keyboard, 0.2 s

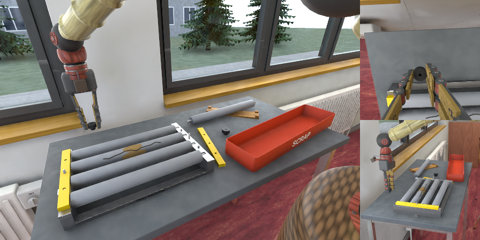R -322 310 599, 0 100 0, 89 0 45, 27. Camera 1254, -1 46 89, 100 3 0

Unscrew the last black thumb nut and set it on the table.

> a1 f33 w1 x8
